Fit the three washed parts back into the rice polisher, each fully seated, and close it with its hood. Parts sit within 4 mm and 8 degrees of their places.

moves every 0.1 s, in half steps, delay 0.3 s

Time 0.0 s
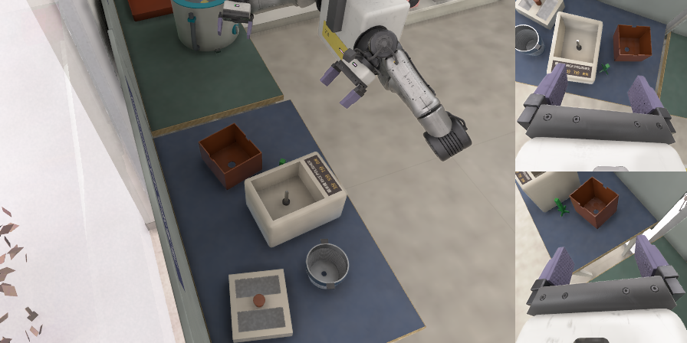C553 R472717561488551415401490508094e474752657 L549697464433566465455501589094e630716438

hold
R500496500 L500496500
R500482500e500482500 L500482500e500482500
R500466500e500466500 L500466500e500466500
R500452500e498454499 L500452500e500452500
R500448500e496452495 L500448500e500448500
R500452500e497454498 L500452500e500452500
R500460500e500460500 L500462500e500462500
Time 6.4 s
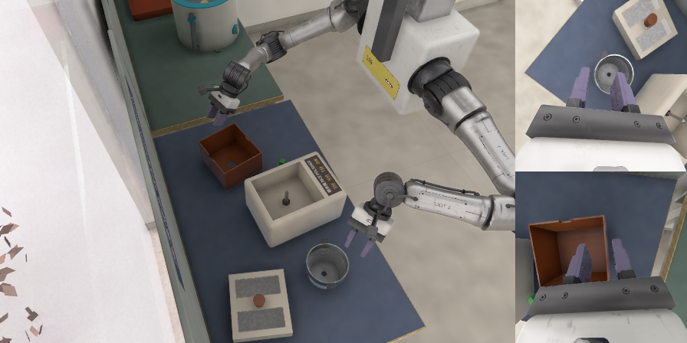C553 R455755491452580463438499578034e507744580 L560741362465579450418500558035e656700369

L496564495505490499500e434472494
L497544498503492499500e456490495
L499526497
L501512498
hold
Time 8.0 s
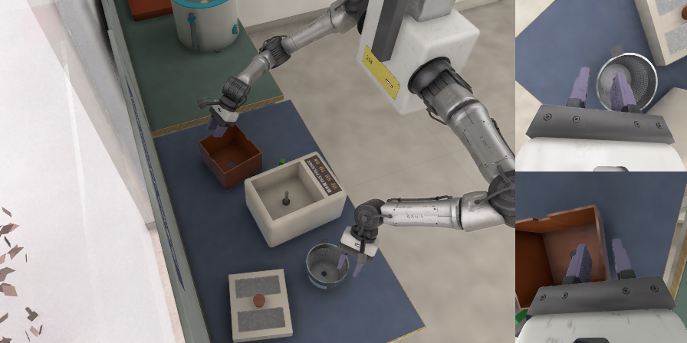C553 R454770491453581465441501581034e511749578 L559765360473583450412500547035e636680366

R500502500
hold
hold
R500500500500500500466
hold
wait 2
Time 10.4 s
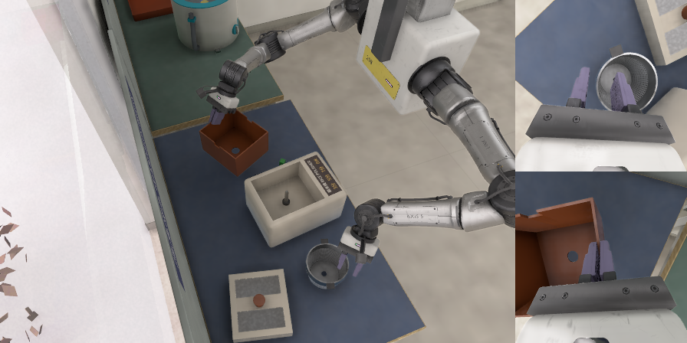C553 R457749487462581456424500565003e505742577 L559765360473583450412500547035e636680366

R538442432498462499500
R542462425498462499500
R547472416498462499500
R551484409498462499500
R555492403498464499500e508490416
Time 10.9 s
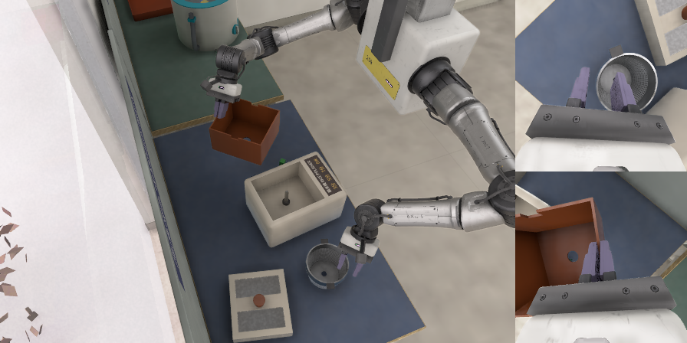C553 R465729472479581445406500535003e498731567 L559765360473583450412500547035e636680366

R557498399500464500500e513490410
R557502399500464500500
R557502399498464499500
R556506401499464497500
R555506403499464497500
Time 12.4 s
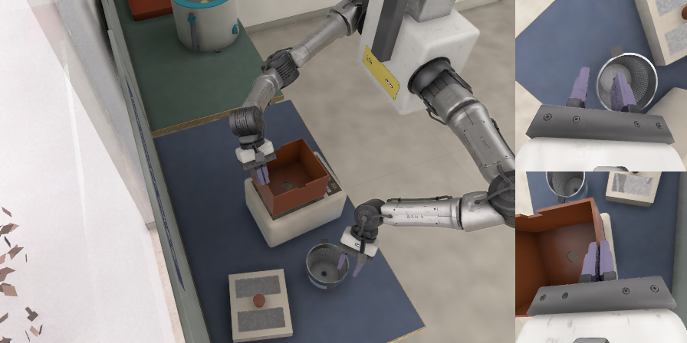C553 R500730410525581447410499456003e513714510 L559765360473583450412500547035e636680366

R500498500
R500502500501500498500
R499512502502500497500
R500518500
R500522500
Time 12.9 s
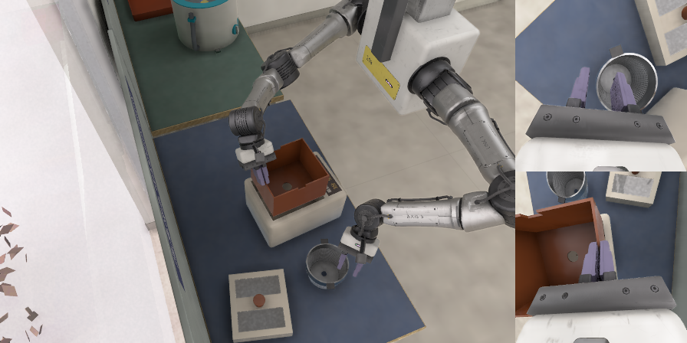C553 R500730410525581447410499456003e513714510 L559765360473583450412500547035e636680366

R500522500
R499524502
R499528502e506518497
R499536502
R502544501501500498500
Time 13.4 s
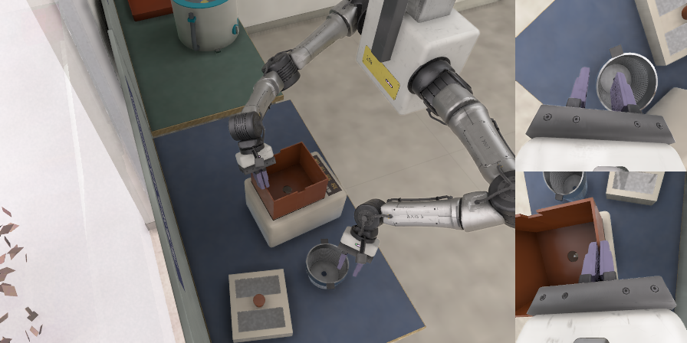C553 R500736410526581447410500456003e514716510 L559765360473583450412500547035e636680366

R500548500
R500544500
R500536500
R500528500
R500522500
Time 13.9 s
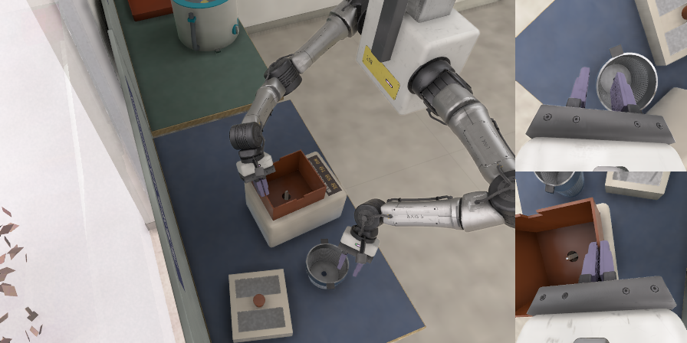C553 R500747410526581448410501456003e516721510 L559765360473583450412500547035e636680366

R500516500
R500514500501500498500
R500508500
hold
R499500502
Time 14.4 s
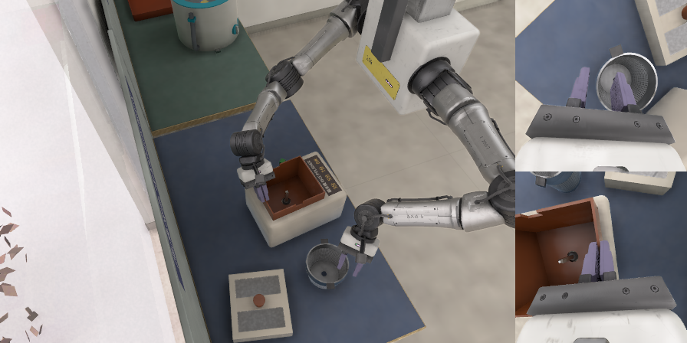C553 R500753410526581448410501456003e517725510 L559765360473583450412500547035e636680366

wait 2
R500502500500500500521 L501510503511500493500
L504518505524498486500
R500502500 L501522505527498486500
L501526505523500488500
L502540504514500492500
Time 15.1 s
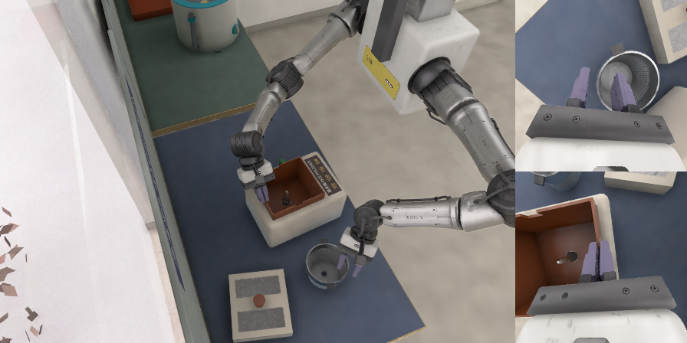C553 R500754410526581448410500456003e517725510 L559766360476586455412500547035e635679366

L503548502
L501544503
L499530502
L500514500
hold
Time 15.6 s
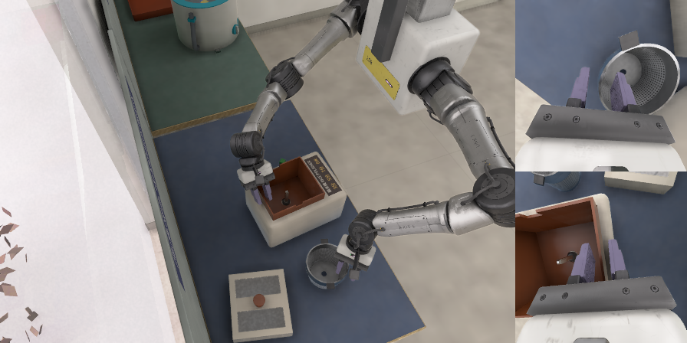C553 R500755410526581448410501456024e517725510 L560776361483593467411501546035e628678366

hold
hold
L500500500500500500465
hold
hold
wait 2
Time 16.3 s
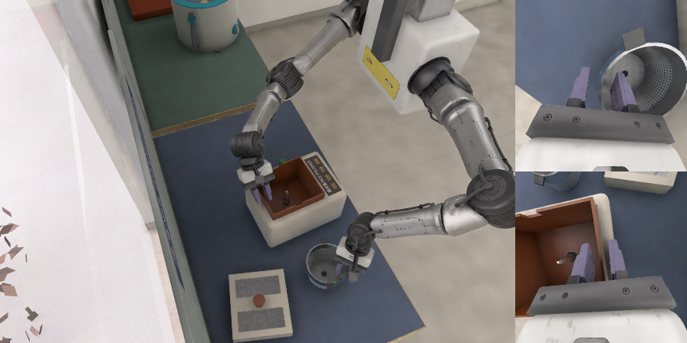C553 R500754410526581448410501456024e517725510 L559778361483593467411500546035e625679365

hold
hold
hold
R500498500 L500498500
R500486500 L500486500
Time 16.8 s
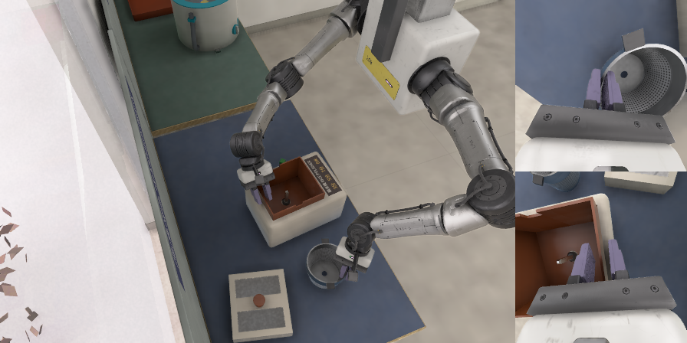C553 R500754410526581448410501456024e517725510 L559778361483593467411500546007e625679365

R500474500 L500468500
R500462500 L496438502e543488502
R500458504 L495414509e551484504
R496460526500502500500 L491396520501494503500e544474508
R492466549500506500500 L486390531501488503500e524466510
R488470576500512500500 L482390538500486500500e510458511
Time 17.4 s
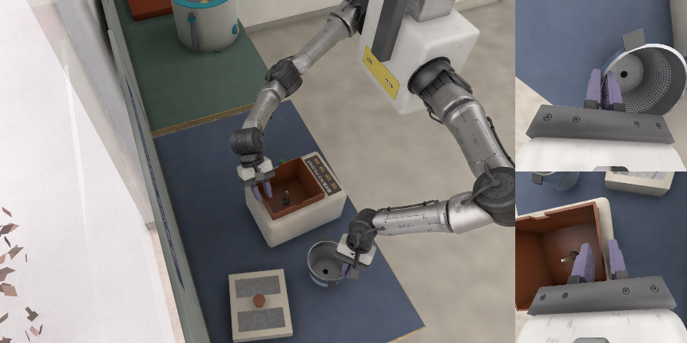C553 R500750411526581448410501456024e516723511 L559772361484593467411501546007e629677366

R485470596500518500500e461538591 L479394543500484500500e493452512
R486474606501518498500 L475402555499484502500
R485478607501516498500 L469410565501484503500
R484486609500516500500 L462426580502484501500
R483490611500518500500 L457446593500482500500
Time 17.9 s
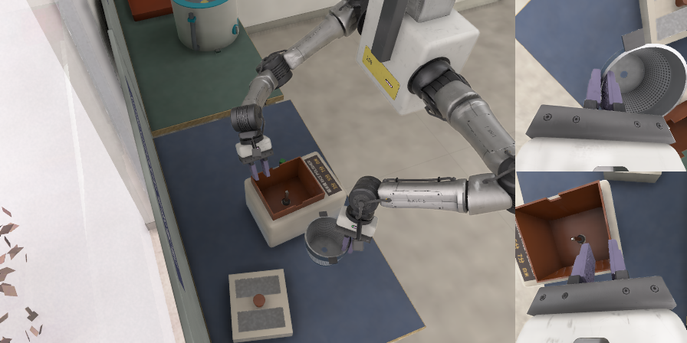C553 R498740426521581446407500464024e508728526 L556744369487593466407501538007e635668368

R485494607501518498500e490526596 L453468600500484500500
R486496603501518498500e496522590 L451480603499484502500
R486498587501516498500e500516579 L452490604501484503500e395464545
R489498570500512500500 L453498603502484501500e398490535
R493500547500508500500 L458504591502486501500e409508528
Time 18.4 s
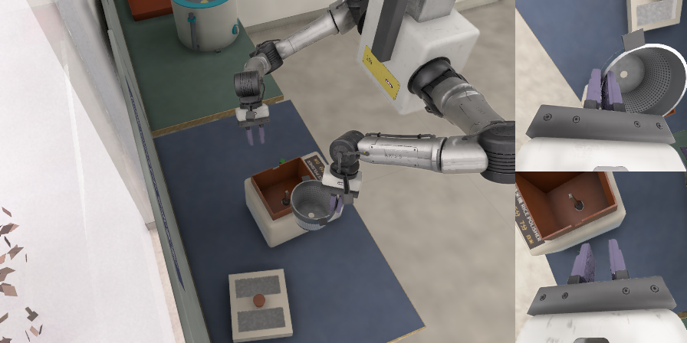C553 R494736454512581443402500479024e502735553 L546727391492593464403501524007e617649376

R496500526 L464506576502488501500e422518522
R498500511 L476510553501492503500e447516515
L483516532
L491528516499498502500
L497540505500498500500
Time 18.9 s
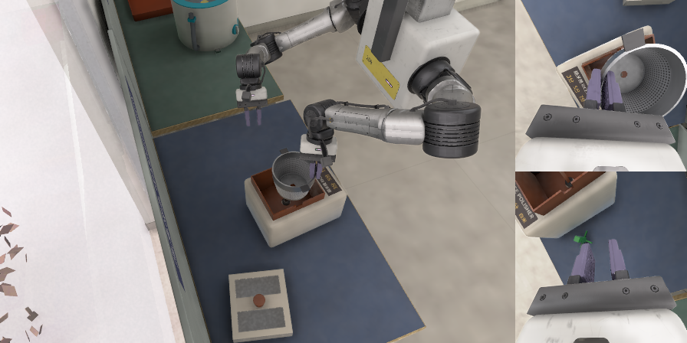C553 R492736471507581442401500489024e502738568 L535727416497593463401500510007e591646385

L500538500
L501526498
L501512498
hold
hold
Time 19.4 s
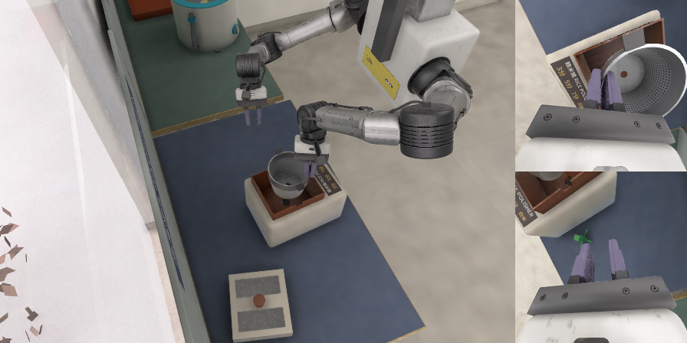C553 R491736471507581442401501489024e502738568 L533735421498593463400500507007e582650388

L497506501501498503500
L496514500501496503500
L496520500499496502500
L496522500499496502500
L498522499
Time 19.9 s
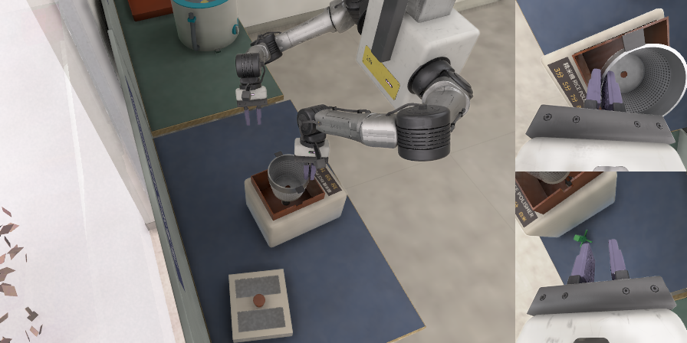C553 R492736471507581442401501489024e502738568 L533738421497593463400500507007e581651388

L500522500e491520495
L500530500
L498540499
L498540499
L500534500
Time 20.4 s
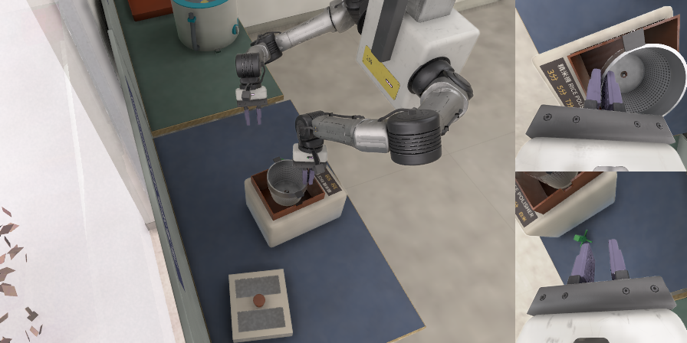C553 R492736471507581442401501489024e502738568 L532745421498593463400499504007e578654388

L500526500e490526497
L499518502
L500514500
L498512499
hold
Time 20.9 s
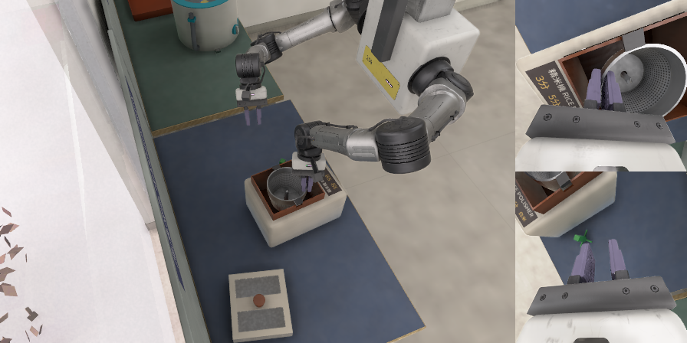C553 R491736471507581442401501489024e502738568 L532754420498593463400499504007e574661388

L499502502
hold
hold
L500498500
hold
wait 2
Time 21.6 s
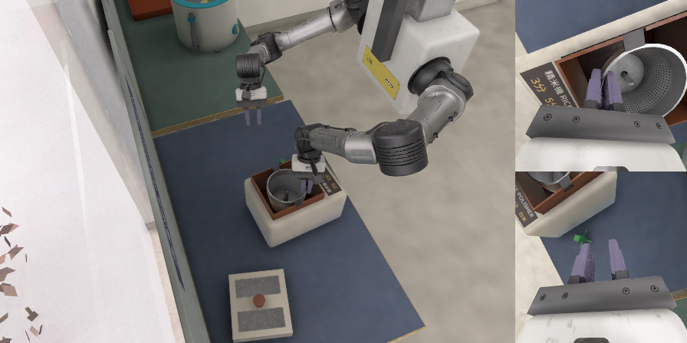C553 R491736471507581442401501489024e502738568 L532756420497593462400499504007e573663387

L500500500500500500510
L500500500500500500506
hold
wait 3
R500500500500502500524
R506500497500504500500 L500490500
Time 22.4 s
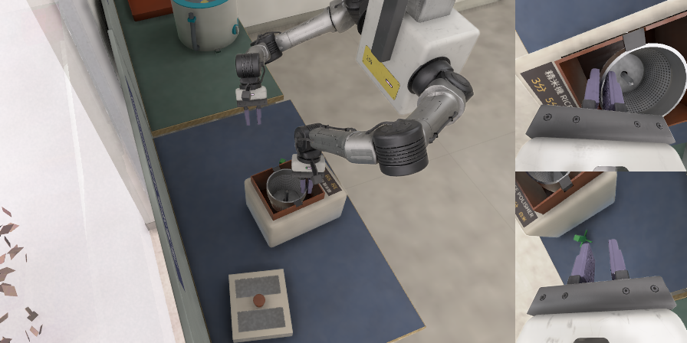C553 R491736471507581442401501489024e502738568 L532756420498593463400499504013e573663387

R517500494500506500500 L500478500
R537502485500512500500 L501464498
R555506477500520500500 L501454494
R566520471500526500500 L506452485500506500500
R567534470500532500500 L511456477500516500500e548482477
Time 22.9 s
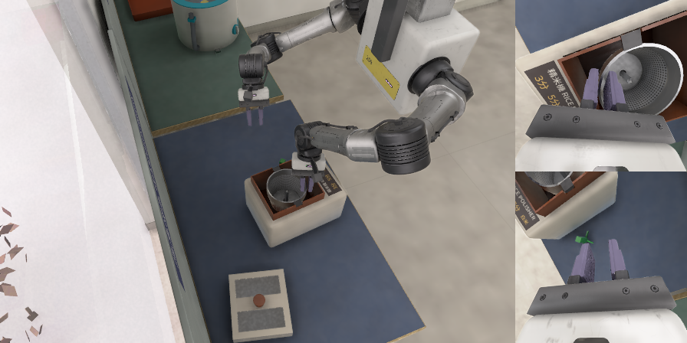C553 R494736470505581442400501493027e502738568 L532753421498593463400499504013e574661387

R555558474500534500500 L517462468500526500500
R541576482500534500500 L518462462500532500500
R529586489500530500500 L520462454500536500500
R521584492499528502500 L523462449500538500500
R516574493499524502500 L525466445500538500500
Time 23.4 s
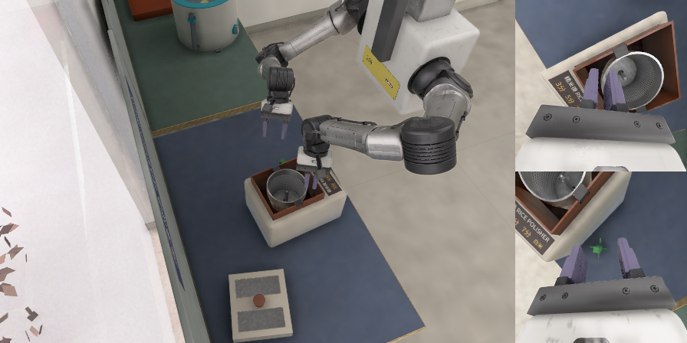C553 R509745463489581443402501520048e507746561 L535741415492593463402499518013e585655383

R512558495500518500500 L526472444500536500500
R508540498500512500500 L526482444500536500500e595530468
R505526499500508500500 L524488447500538500500e594540470
R503514499 L524492447500538500500e588544477
R500504500 L524494447497534501500e586548481
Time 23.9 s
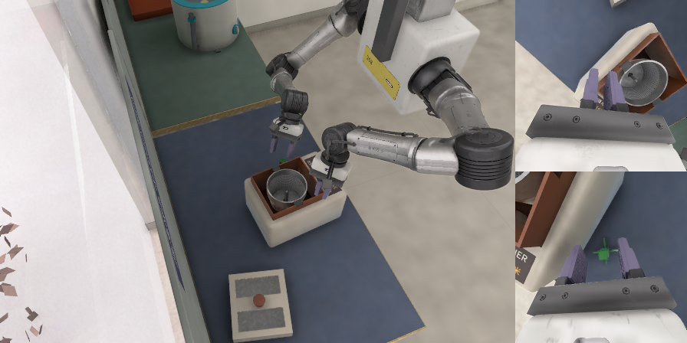C553 R514764461477581446409500540048e517758561 L541732401481593469413499550013e609655374

L520498458497526501500
L514500473500518500500
L505500487500510500500
hold
hold
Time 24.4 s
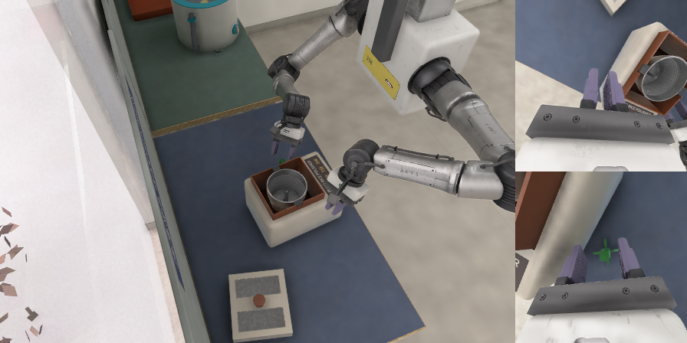C553 R515767461475581447410500543048e519760561 L547731388472593475432499573013e631666368

R500514500
R500530500
R500546500
R500552500502500501500
R500546500
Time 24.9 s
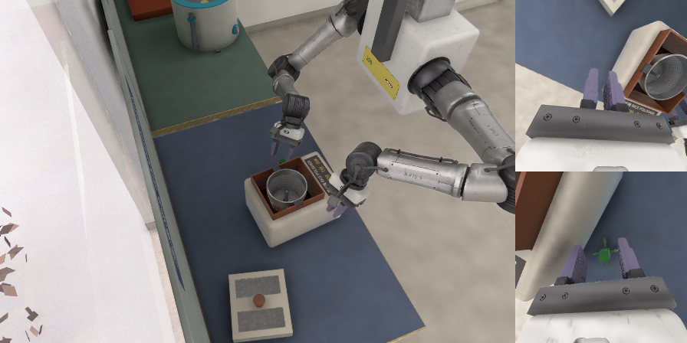C553 R514769461475581447410500543048e519760562 L547731387471593476434499575013e634668368

R500530500
R500514500
hold
hold
R500500500500500500460
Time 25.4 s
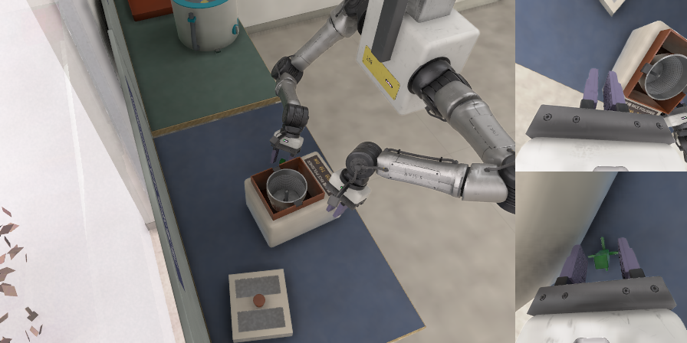C553 R514779461475581447410500543048e522763564 L548731387471593476434499575013e634668368

R500500500500500500460
R500500500500500500460
R500500500500500500460
R500500500500500500465
hold
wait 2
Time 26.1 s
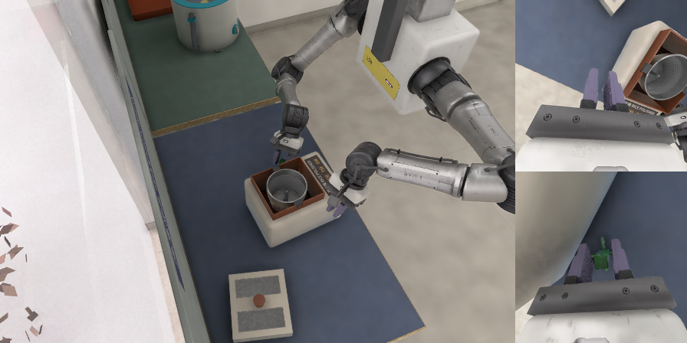C553 R514779461475581447410500543026e523763564 L548731387471593476434499575013e634668368

R500498500
R500486500
R500470500500502500500
R499450497500504500500
R499432495500508500500
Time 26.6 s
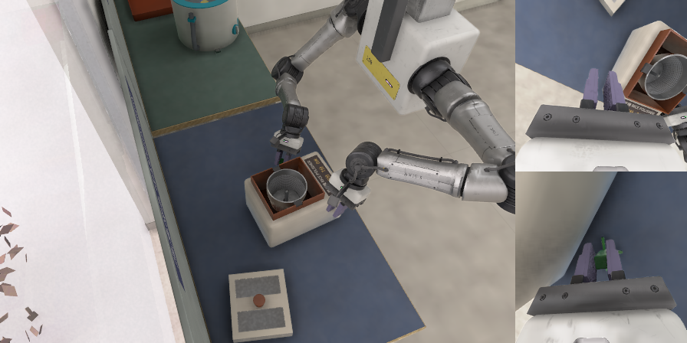C553 R514779461475581447410500543018e523763564 L548731387471593476434499575013e634668368

R497412494500516500500
R497398494500522500500e469462449
R498388492500524500500e446430450
R498388492500524500500e429400451
R498388487500524500500e428382448
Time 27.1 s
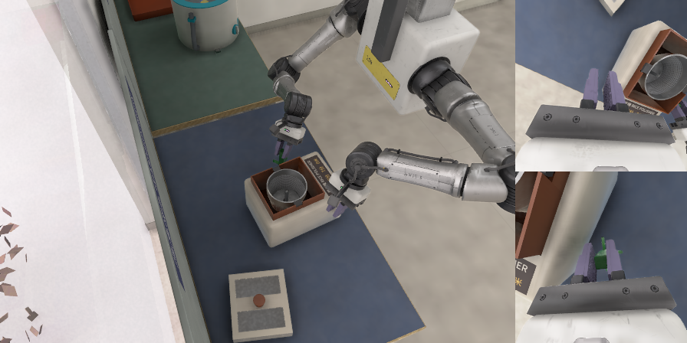C553 R514762460470581450414500550018e519760559 L548731387471593476434499575013e634668368

R499392478500524500500e440374444
R501400459500528500500e456370432
R500416437500528500500e474368422
R502446413500526500500e494376413
R503472400498526499500e513388408
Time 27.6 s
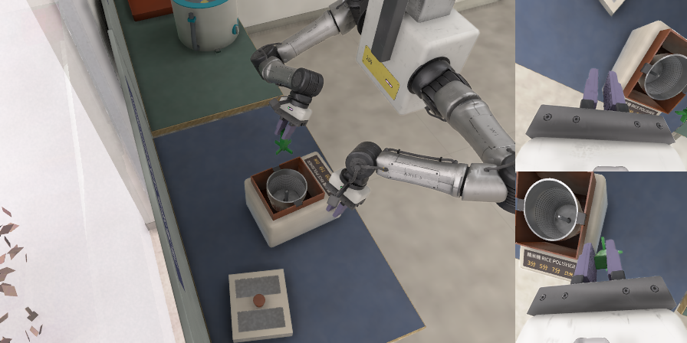C553 R514732456460581457427500569018e503734545 L547731387471593476434499575013e634668368

R505496396498526499500e532422407
R505510401498524499500e544446410
R505530421498520499500e540472433
R502542445499514502500e533496452
R500556468499508502500
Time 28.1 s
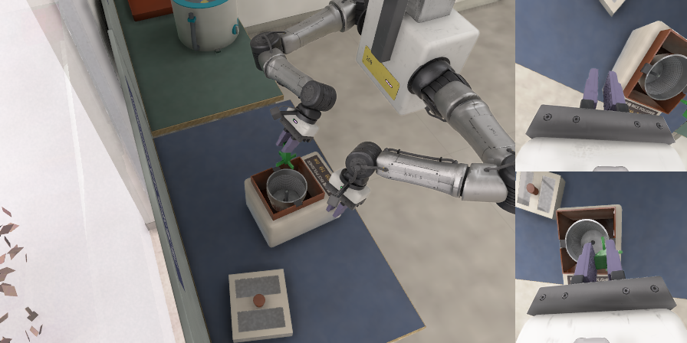C553 R514723433451581469447500585018e503704522 L547731387471593476434499575013e634668368

R501560482500506500500
R501550491
R499532497
hold
hold
